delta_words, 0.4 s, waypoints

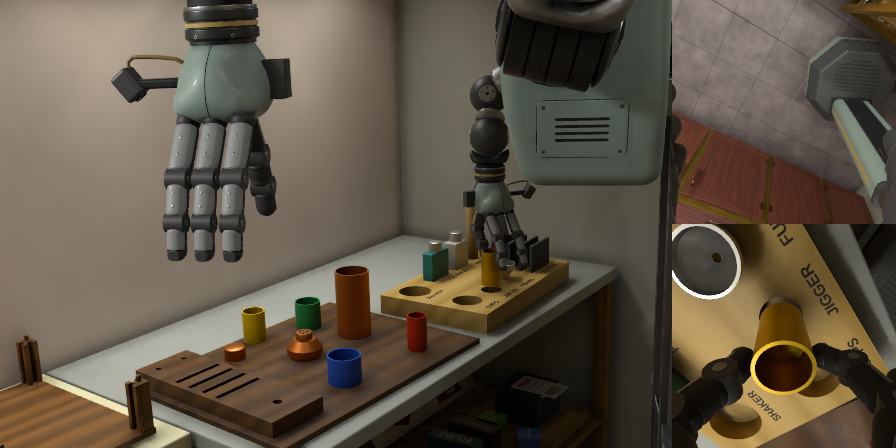R 285 482 1661, 1 100 -2, 38 -2 -93, 33, tips 0 -27 145, 23 79 145, 0 24 146, -23 77 145. L -92 167 717, 0 100 0, 24 0 97, 126, tips 0 76 145, 23 -74 147, 0 -74 147, -23 -74 147. Base. Camera 599, -1 24 97, 100 5 0

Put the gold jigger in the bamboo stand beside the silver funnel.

R down 10 close 15t500510497i500500500m500485495r500500500 L right 0 tipaway 0 B500500500
